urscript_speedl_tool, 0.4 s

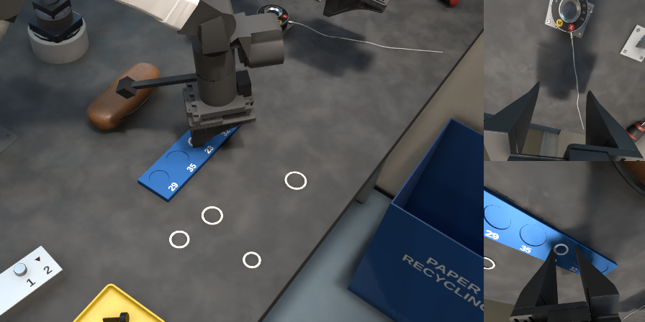R -20 723 608, 11 99 5, -20 -3 98, 33. L 220 638 868, -5 100 2, 49 0 87, 75. Camera 747, 6 79 61, 100 -8 0

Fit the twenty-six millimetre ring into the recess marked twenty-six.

speedl(in_tool([-0.024, -0.055, -0.037, 0.02, -0.02, 0.12]), a=5) # right
rq_move(125) # right
speedl(in_tool([0.000, 0.000, 0.000, 0.00, 0.00, 0.00]), a=5) # left
rq_move(0) # left
